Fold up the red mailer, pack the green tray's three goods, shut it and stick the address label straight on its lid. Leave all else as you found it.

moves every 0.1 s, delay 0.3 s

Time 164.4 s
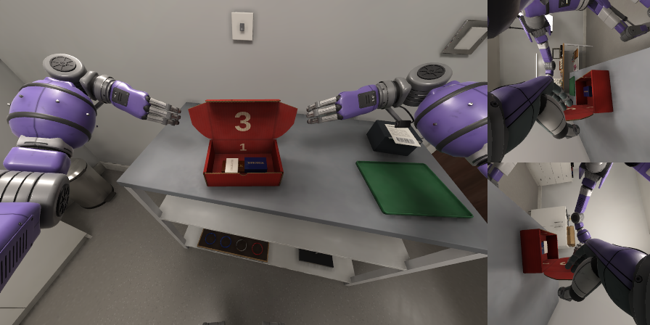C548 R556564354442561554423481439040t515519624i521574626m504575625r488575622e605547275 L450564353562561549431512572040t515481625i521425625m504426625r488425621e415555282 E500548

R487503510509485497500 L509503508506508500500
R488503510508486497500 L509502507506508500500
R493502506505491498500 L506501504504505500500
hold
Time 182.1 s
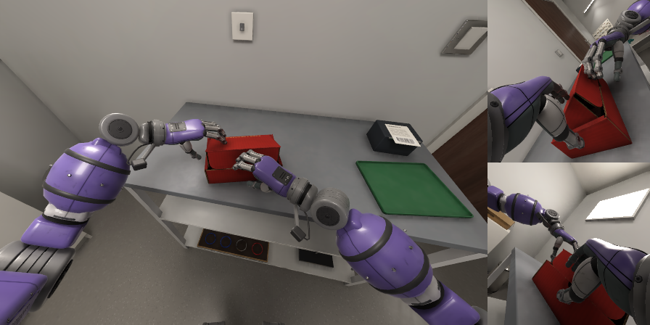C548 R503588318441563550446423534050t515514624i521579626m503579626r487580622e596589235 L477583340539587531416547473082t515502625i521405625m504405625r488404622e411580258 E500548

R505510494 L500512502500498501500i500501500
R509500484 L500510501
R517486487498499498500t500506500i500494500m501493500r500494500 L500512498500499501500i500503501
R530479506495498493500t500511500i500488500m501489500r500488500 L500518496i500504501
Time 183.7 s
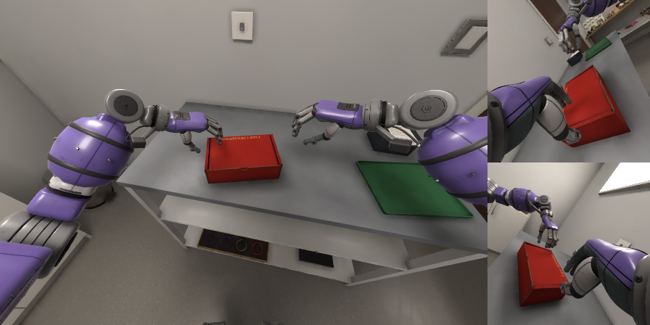C548 R543567335460588523424453545022t515529624i521565625m504567625r487569622e615559254 L474581344521597515407524471050t515487625i521422626m504421625r488419622e414569272 E500548

L497490510492503510500t501489498i500510498m500505499
L498494504t500497500i500501500m500502500
L499498501499501501500t500491498i500504499m500503499
Lt499502501i500496501m500499501
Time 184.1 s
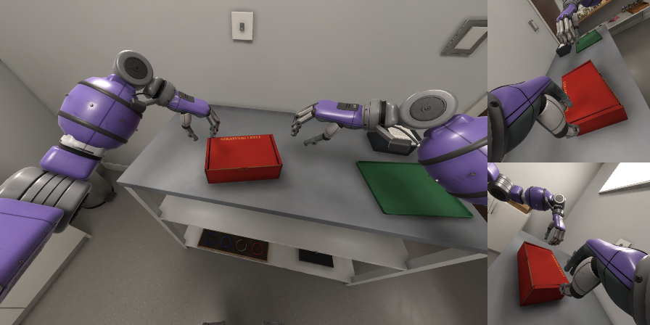C548 R542567335460588523424453545027t515526625i521568626m504568626r487569622e615559254 L471576349505600501404505474038t515481625i521428626m504427625r488426622e418560282 E500548

L501501500500500500500m500499500
Lt500504501
R504501500501501500500 L500500500
R523503499503507501500
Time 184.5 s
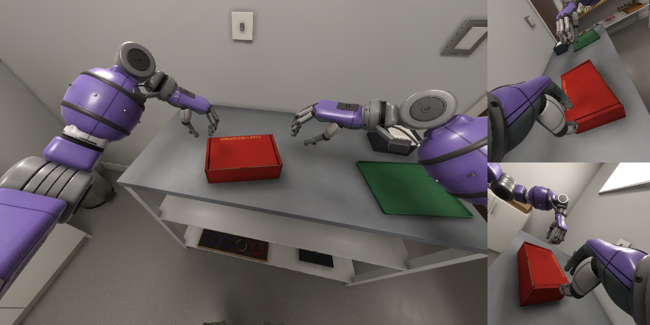C548 R542567335460588524424453545027t515526625i521568626m504568626r487569622e615559254 L471576349503600499403503475030t515475624i521431625m504429625r488428622e420557285 E500548

R543505499505513502500
R554506498506516503500
R555507498506517503500
R553507499505516502500
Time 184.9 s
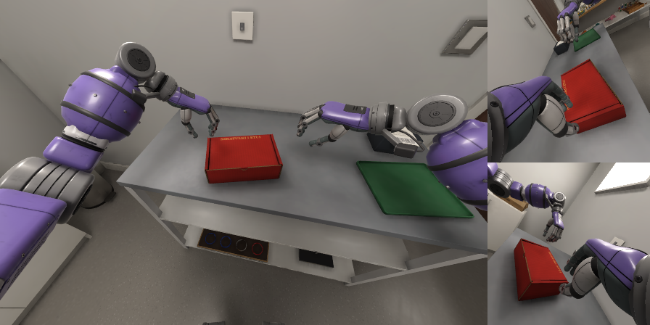C548 R552568335461587531429450550027t515526625i521568626m504568626r487569622e620556245 L471576349503600499403503475034t515478625i521429626m504429625r488428622e420557285 E500548

R553507499505516502500
R553508499506516502500
R554508499506517502500
R555508499505517502500e493518475
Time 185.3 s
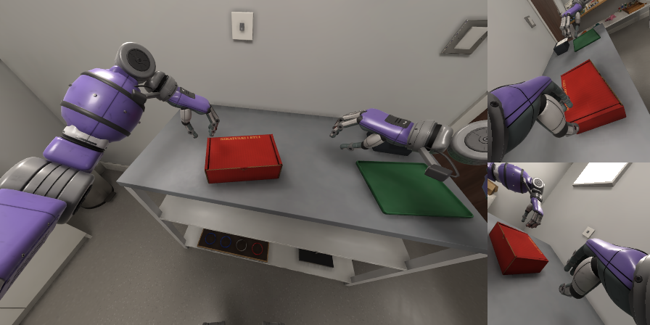C548 R575571335467582547445443561027t515526625i521568626m504568626r487569622e626550229 L471576349503600499403503475034t515478625i521429626m504429625r488428622e420557285 E500548

R553508499505516502500e492518480
R554509499506517502500e490521483
R554509499506517503500e489522487
R553507500506517503500
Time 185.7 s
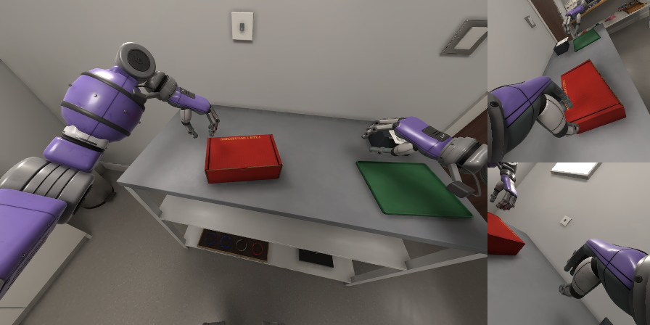C548 R599573336477576561463436567027t515526625i521568626m504568626r487569622e623557218 L471576349503600499403503475034t515478625i521429626m504429625r488428622e420557285 E500548

R553508500506517502500
R552508501506517502500
R547509502506517502500
R532513507506517502500
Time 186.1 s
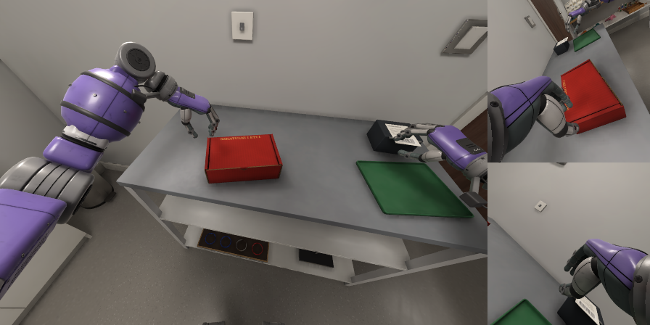C548 R622576336491569571482428567027t515526625i521568626m504568626r487569622e618566214 L471575349503600499403503475034t515478625i521429626m504429625r488428622e420557285 E500548

R517517512506518502500
R505521516506519503500
R498520517506517503500e511484509
R497513510504511501500
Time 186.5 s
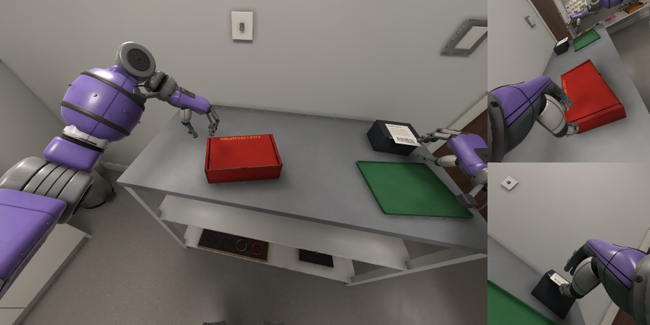C548 R638581339507563577502422563027t515526625i521568626m504568626r487569622e614573216 L471575349503600499403503475034t515478625i521429626m504429625r488428622e420557285 E500548

hold
R500501500
hold
hold
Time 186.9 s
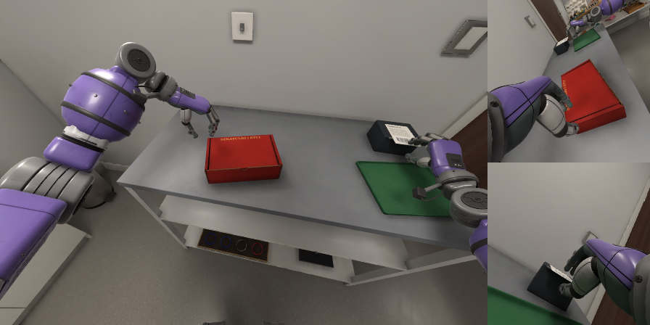C548 R638587343519558579514419557027t515526625i521568626m504568626r487569622e617569219 L471576349503600499403503475034t515478625i521429626m504429625r488428622e420557285 E500548

R502501508
R504503515
R504503516
R504502515
R503500513
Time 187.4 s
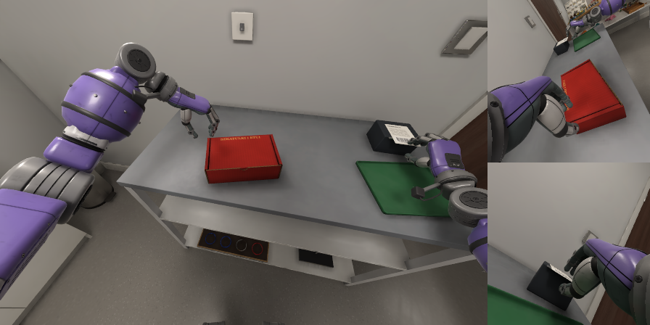C548 R638587346519559579514419557027t515526625i521568626m504568626r487569622e616571222 L471576350503600499403503475034t515478625i521429626m504429625r488428622e420557285 E500548

R503500512
R502500507
hold
hold
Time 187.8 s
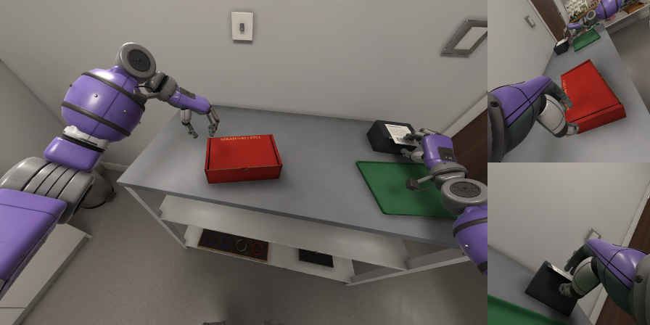C548 R640588352519559579514419557027t515526625i521568626m504568626r487569622e613574229 L471576349503600499403503475034t515478625i521429626m504429625r488428622e420557285 E500548

Rt500503500i500496500m500497500r500496500
Rt500506500i500494500m500494500r500494500
Ri500494500r500494500
Rt500505500i500494500m500494500r500494500
Rt500505500i500494500m500494500r500494500
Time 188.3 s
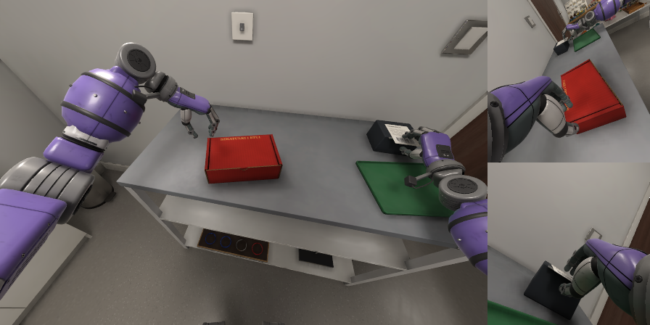C548 R640588353519559579514419557024t515527625i521566626m504566626r487567622e613574229 L471576349503600499403503475034t515478625i521429626m504429625r488428622e420557285 E500548

Rt500505500i500494500m500494500r500494500
Rt500505500i500494500m500494500r500494500
Rt500505500i500494500m500494500r500494500
Rt500505499i500496499m500499499r500494499
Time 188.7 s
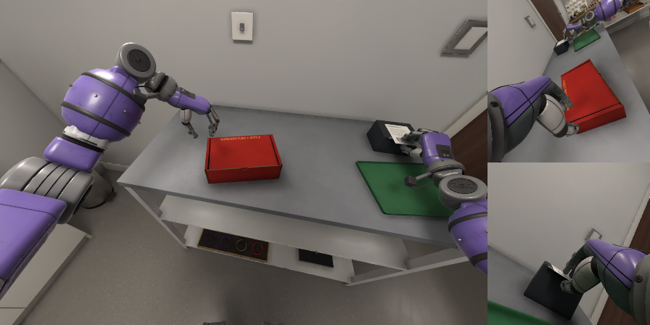C548 R640588353519559579514419557009t515534625i521559626m504558626r487559622e613574229 L471576349503600499403503475034t515478625i521429626m504429625r488428622e420557285 E500548

Rt500503499m500497499r501495499
R500501501t500508498i499495498m500496498r501495500
Rt500509497i499493498m500495498r501498499
Ri499494498r500498499
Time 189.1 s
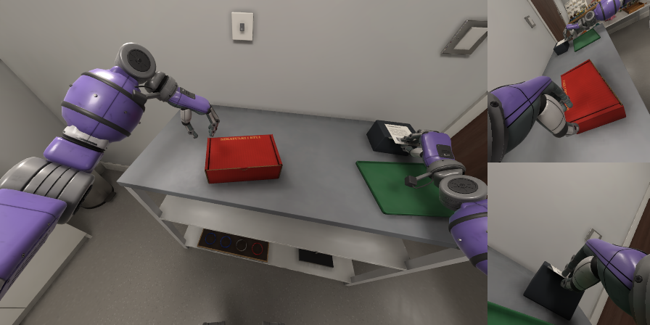C548 R640588353519558579514419557004t515536625i521555626m504556627r487553622e613574229 L471576350503600499403503475034t515478625i521429626m504429625r488428622e420557285 E500548

Rt501510497r500497499
Rt501510497r500498499
Rt501511497i500494498m500496498
Rt501512496i500493498m500495498r501497499
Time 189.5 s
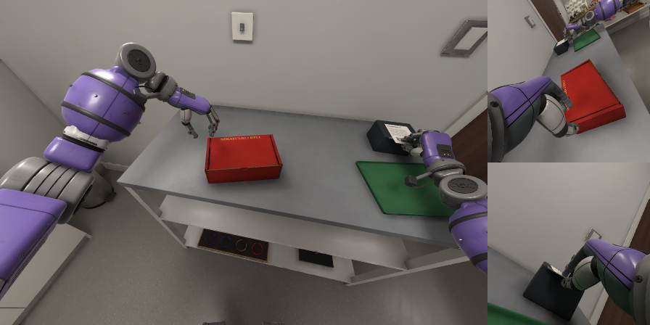C548 R640588353519558579513419557001t515537625i521553626m504555626r487551622e613574229 L471576350503600499403503475034t515478625i521429626m504429625r488428622e420557285 E500548

R500501500t501512496r501497499
R500495500t501513496i499492497 L500500500500499500500
R500488499
R500480498t501511496i499492497r500496498 L500500499500499500500
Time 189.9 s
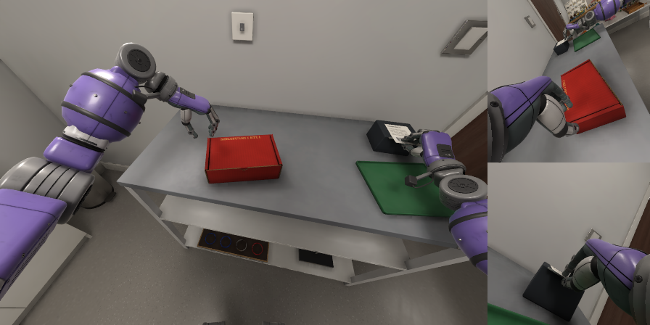C548 R640587353519558579513419557000t515539624i521553626m504554626r487551622e613574229 L471576350503600499403503475034t515478625i521429626m504429625r488428622e420557285 E500548

R499474497
R499471497
R500469497
R498465493
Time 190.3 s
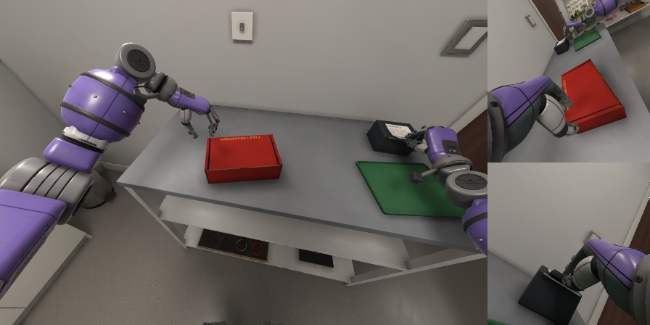C548 R640581352519558579514419557000t515541624i520552626m504552625r488549621e622560227 L471576349503600499404503474034t515478625i521429626m504429625r488428622e420557284 E500548

R494463490e512459490
R481472491500498500500
R470485494501497500500
R459494496501497500500
